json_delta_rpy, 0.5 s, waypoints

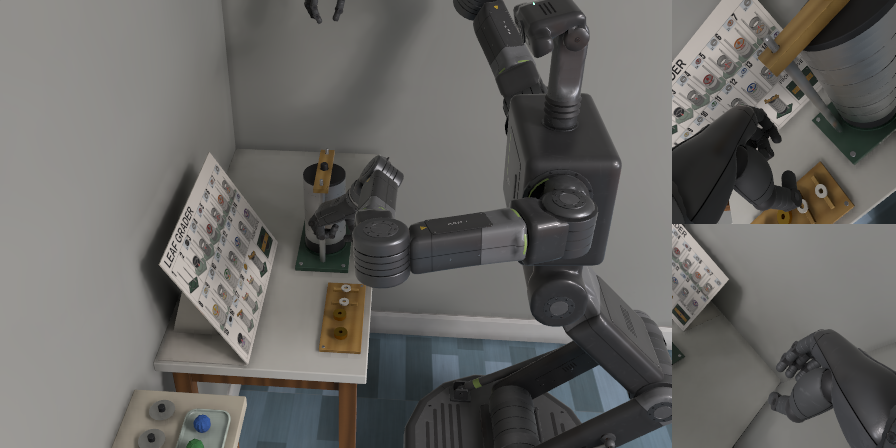R 508 -497 484, 0 0 -100, 95 30 0, 27, tips 15 26 124, 21 68 126, 4 68 125, -12 68 121, -28 70 109. L 452 -25 140, 0 0 -100, -98 20 0, 24, tips 16 -19 106, 17 -73 107, 6 -43 74, -10 -40 66, -21 -39 60. Base. Camera 343 1272 1132, 7 -81 -59, -100 -8 0

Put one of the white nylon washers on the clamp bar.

{"right": {"position": {"x": 0.1, "y": 0.1, "z": -0.1}, "grip": 0.29, "index": {"index_x": 0.1, "index_y": 0.8, "index_z": 0.0}, "middle": {"middle_x": 0.0, "middle_y": 0.1, "middle_z": 0.0}, "ring": {"ring_x": 0.0, "ring_y": 0.1, "ring_z": 0.0}, "little": {"little_x": 0.1, "little_y": 0.2, "little_z": 0.0}}, "left": {"position": {"x": -27.5, "y": 25.7, "z": -94.7}, "rotation": {"roll": 0.0, "pitch": -0.1, "yaw": -2.9}, "grip": 0.21, "thumb": {"thumb_x": 0.7, "thumb_y": -3.7, "thumb_z": -0.1}, "index": {"index_x": 0.4, "index_y": 1.5, "index_z": 0.6}, "middle": {"middle_x": 0.0, "middle_y": 0.0, "middle_z": 0.6}, "ring": {"ring_x": 0.0, "ring_y": 0.0, "ring_z": -1.0}, "little": {"little_x": 0.6, "little_y": -0.5, "little_z": -0.4}}, "base": {"forward": 0.0, "left": -0.1, "turn_left": 0.0}}
